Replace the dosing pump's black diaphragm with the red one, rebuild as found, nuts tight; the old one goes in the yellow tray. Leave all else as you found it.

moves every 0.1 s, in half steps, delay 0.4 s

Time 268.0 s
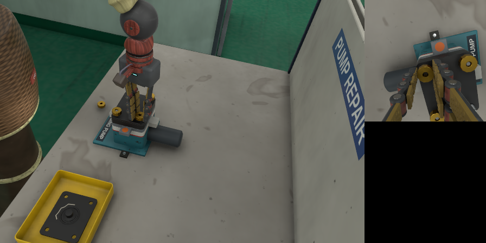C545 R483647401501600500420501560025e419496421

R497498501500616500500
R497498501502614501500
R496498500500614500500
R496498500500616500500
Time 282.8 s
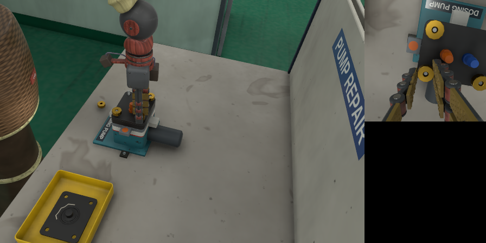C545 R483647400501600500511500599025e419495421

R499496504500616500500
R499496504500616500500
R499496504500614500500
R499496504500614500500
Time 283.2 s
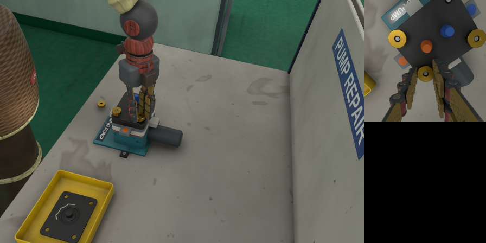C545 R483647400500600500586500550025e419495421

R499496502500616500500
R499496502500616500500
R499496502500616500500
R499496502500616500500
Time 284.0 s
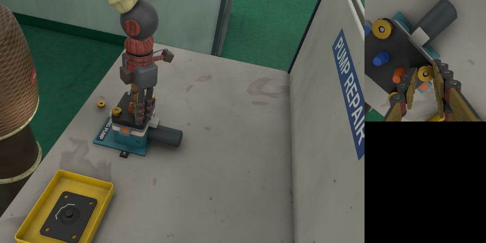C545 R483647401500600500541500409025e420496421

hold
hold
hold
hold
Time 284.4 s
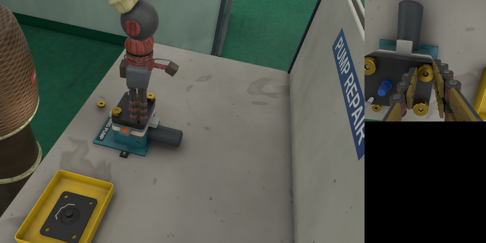C545 R483647401500600500492500400025e420496421

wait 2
R497498501500456500500
R497498501501410498500
R497496501501388498500
R497496503500388500500
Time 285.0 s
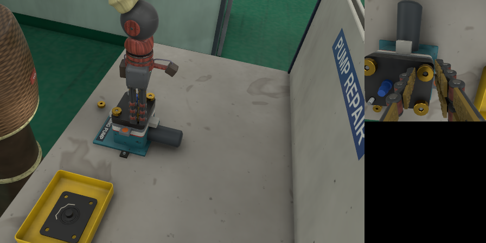C545 R483647401500600500492500400032e420496421

R497496503500388500500
R497496501500388500500
R497496501500388500500
R497496501501388498500
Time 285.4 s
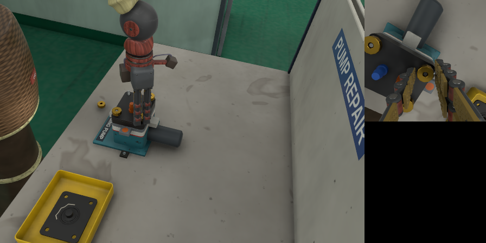C545 R483647401500600500551500414032e420496420

R497496501501388498500
R497496501498388499500
R497496501498388499500
R499496502500388500500
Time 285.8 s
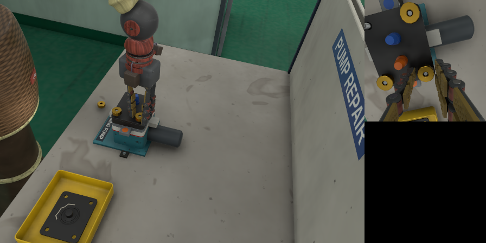C545 R483647401500600500597500477032e420496420

R499496502500388500500
R497498501500388500500
R497498501500388500500
R497496501500388500500
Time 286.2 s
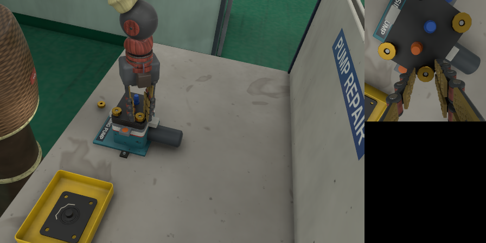C545 R483647401500600500589500546032e419496421

R497496501500386500500
R497496503500386500500
R499496502501388498500
R499496502501388498500
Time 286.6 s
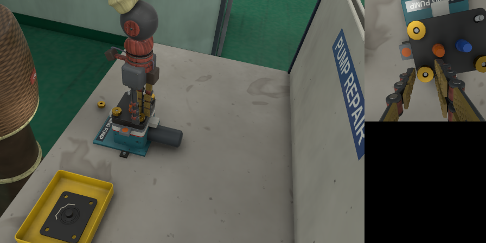C545 R483647401500600500518500598032e420496420

R497496501498388499500
R497496503498388499500
R497496503500388500500
R497498501500388500500
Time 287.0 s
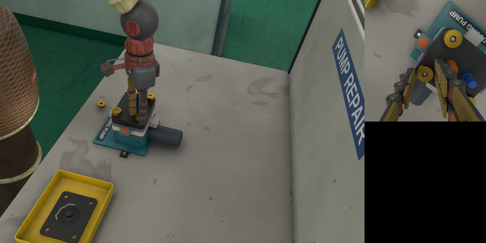C545 R483647401500600500449500586032e420496420

R497498501500388500500
R497496501501388498500
R499496504501388498500
R497496503500396500500
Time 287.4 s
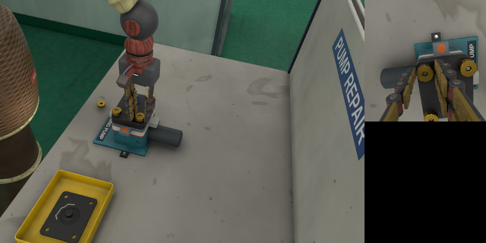C545 R483647401500600500402500522032e419496421

R497496501498432499500
Re514502497
R497496501500496500500
R497496503500500500482
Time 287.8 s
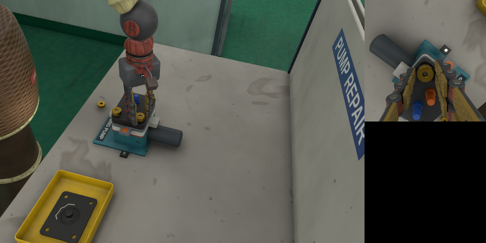C545 R483647401500600500423500436032e420496421

hold
hold
hold
hold
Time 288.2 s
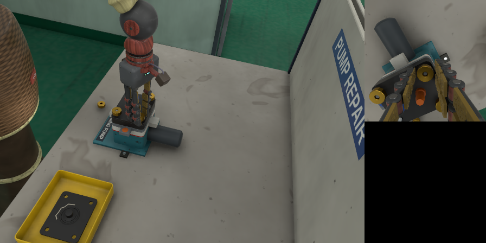C545 R483647401500600500438500422032e420495420

hold
hold
hold
hold
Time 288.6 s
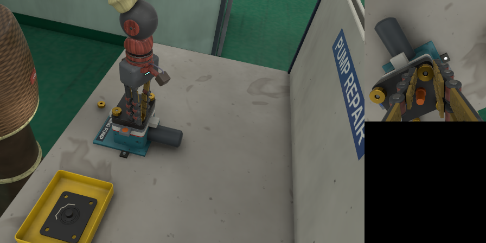C545 R483647401500600500438500422026e420495421

hold
R497498501500542500500
R498498499500584500500
R498498499500602500500
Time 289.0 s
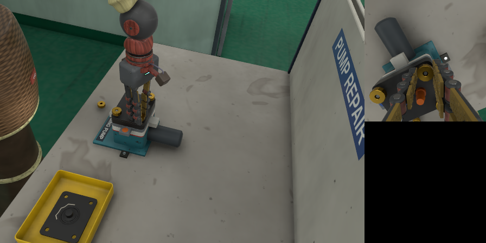C545 R483647401500600500438500422025e420495421

R498498499500604500500
R498498499500604500500
R497498501500600500500
R497498501500586500500
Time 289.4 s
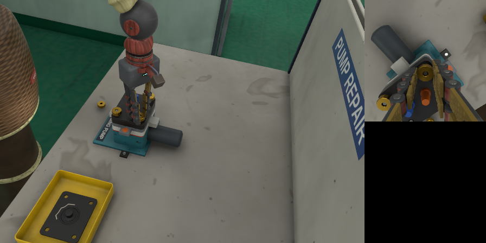C545 R483647401500600500413500451025e420495421

R496498500500570500500
R496498500500560500500
R496498500500558500500
R496498500500558500500
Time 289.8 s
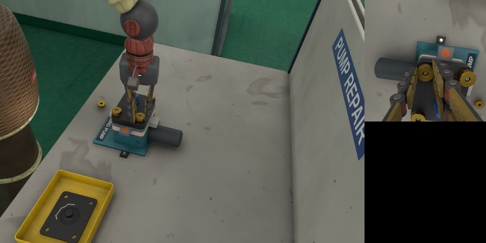C545 R483647401500600500402500521025e420495421

R496498500500558500500
R496498500500560500500
R495496502500560500500
R497496503502560501500
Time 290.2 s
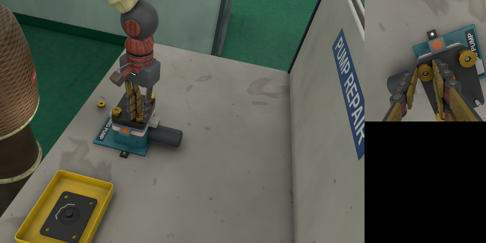C545 R483647401500600500420501561025e420495421

R497496503502560501500
R499496504500558500500
R499496502500554500500
R501496503500536500500
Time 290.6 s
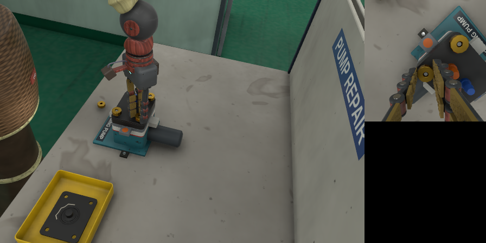C545 R483647400501600499447501585025e420495420

R501496503500518500500
hold
hold
R499496502501504498510
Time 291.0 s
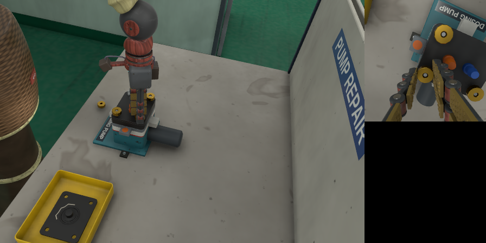C545 R482647401500600500488500599025e420496420

R499496502501502498508
hold
hold
hold
hold
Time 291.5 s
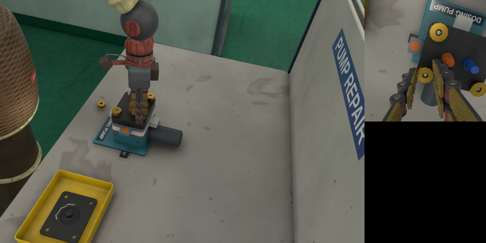C545 R482647401500600500491500600025e420496420

R497494501
R497478501
R497458501500498500500
R499448502498486499500
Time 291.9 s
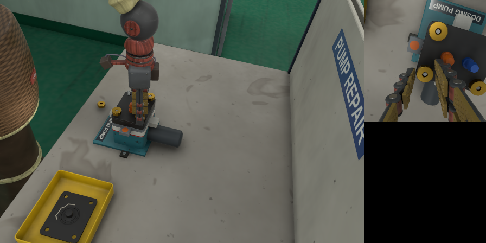C545 R483647401500600500492500600033e420496420

R493452508500472500507
R472468532500464500500
R453480555500462500500
R441492567500462500500
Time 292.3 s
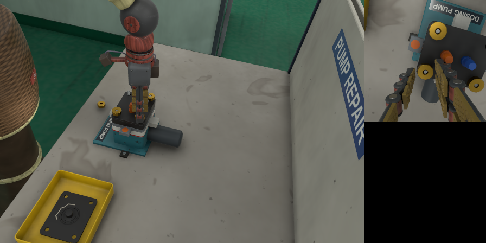C545 R483642400500600500490500600033e417492421

R444494566500462500500
R445498562500462500500
R447498563502462501500
R447498563502462501500
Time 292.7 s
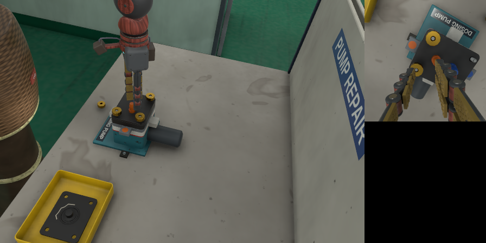C545 R478637406500600500468500595033e412487425

R445500562500462500500
R446506560499462502500
R449512559502464501500
R450524556502464501500
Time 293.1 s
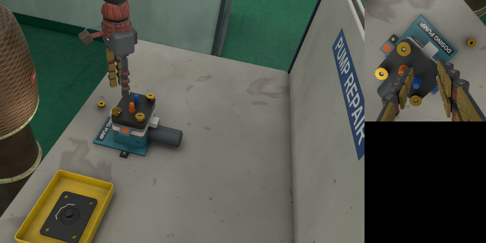C545 R465636421501600500441501581040e404481433

R452536550502462501500
R461550545502462501500
R468560537500462500500
R475568527500464500500
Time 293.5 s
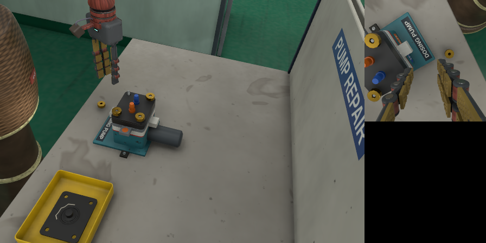C545 R454639434501600500421501562040e400480439

R483572517502464501500
R488574508502462501500
R495572502501462498500
R496562500501462498500
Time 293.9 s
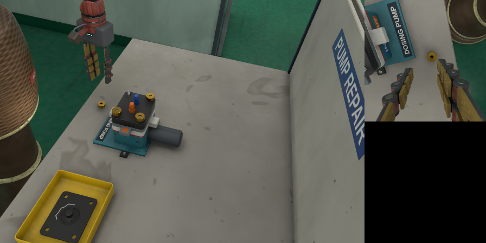C545 R447650443500600499407501537040e407486444

R496544499501466498500
R499522497501478498500
hold
hold
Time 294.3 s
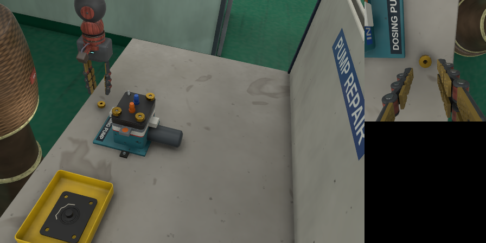C545 R445664445500600500401500514040e415495444

hold
hold
hold
hold
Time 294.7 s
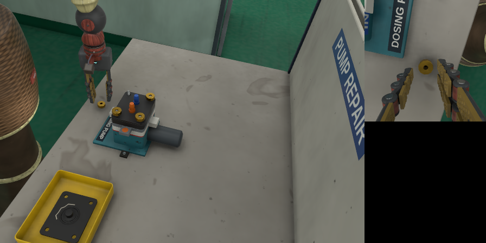C545 R445671445500600500400500497040e419501444

R499498497
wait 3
R498512499500504500500
R496526499500508500500
R496528499
R501518498
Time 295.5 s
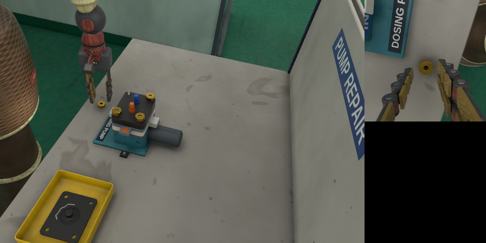C545 R445671444500600500400500498040e419501444

R499512497
R498510499
R498506499
hold
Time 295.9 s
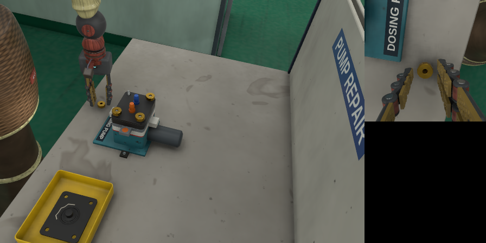C545 R445676444500600500400500501040e422505444

hold
R498496499500500500474
hold
hold
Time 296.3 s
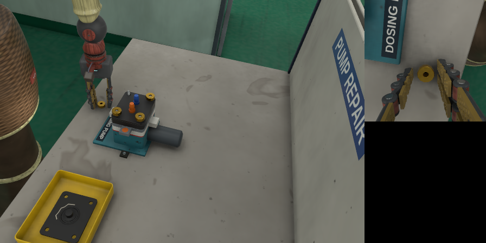C545 R445678444500600500400500501040e423507444

hold
hold
hold
hold
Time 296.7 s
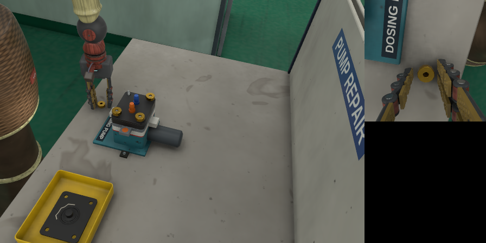C545 R445678444500600500400500501040e423507444

hold
hold
hold
hold
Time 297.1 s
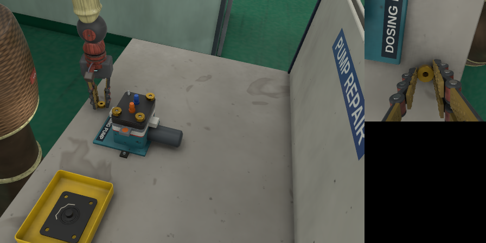C545 R445678444500600500400500501025e423507444

hold
R498478499
R498456499500498500500
R498428499500488500500
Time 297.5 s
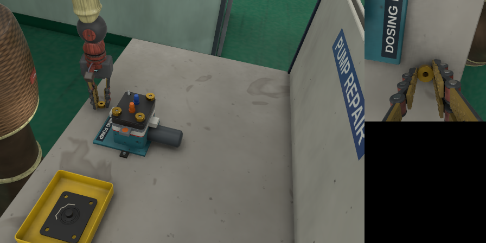C545 R445678444500600500400500501025e423507444

R498408499500476500500
R504394495500470500500
R510394491500468500500
R524400484501468503500
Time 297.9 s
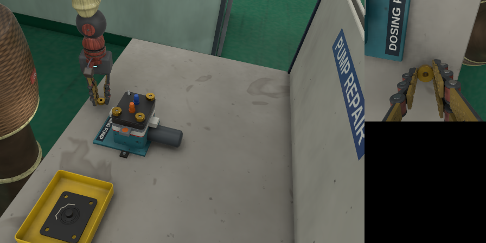C545 R445671444500600500400500498025e418500444

R538408474501468503500
R555424464499468502500
R567442455500468500500
R577462451500468500500
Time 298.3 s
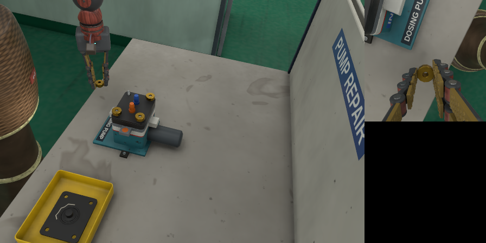C545 R447649443501600500403501476025e405484443

R576480448500468500500
R564500457498468499500
R547514467499470497500
R522526483499470497500
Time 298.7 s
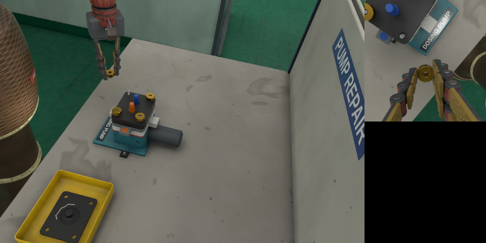C545 R461637435500600500411500454025e403480439

R504528495499470497500
R496518500499480497500
hold
R497496501500500500500
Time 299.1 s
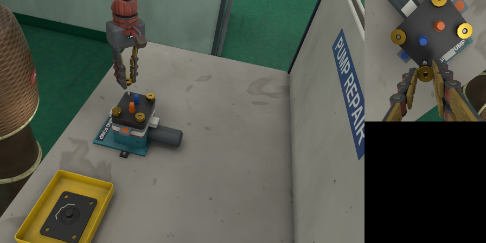C545 R472639428500600500422500437025e409484436

hold
hold
R497502501500484500500
R497504501500470500500
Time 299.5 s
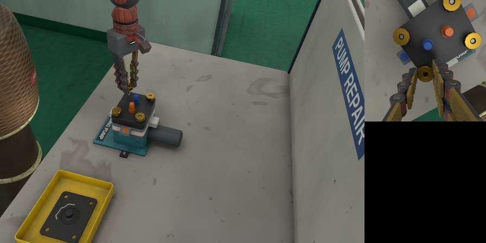C545 R471642428500600500430500429025e412487435

R496506500500462500500
R497508501500462500500
R496510500500462500500
R498508499501464498500
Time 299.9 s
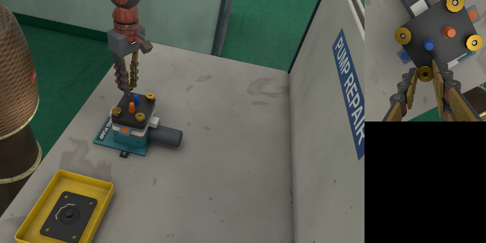C545 R472643428500600500435500424025e412487435

R498506499501478498500
R498506499500492500500
R498504499
R498500499
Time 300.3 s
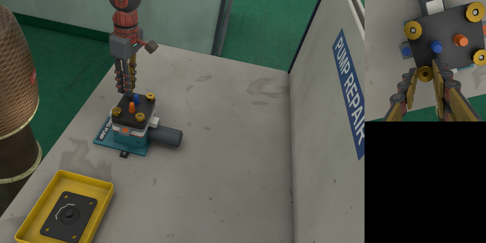C545 R471646428500600500461500408025e414489435

hold
hold
R498500499500546500500
R498500499500594500500
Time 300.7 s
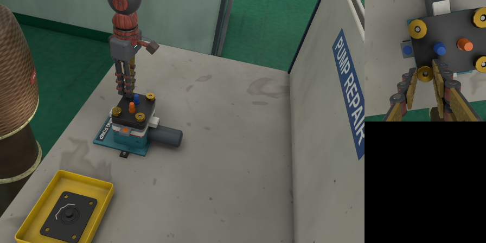C545 R471647428500600500465500406025e414489435

R500500500500616500500
R500500500500616500500
R500500500500616500500
R500500500500618500500
R500500500500618500500
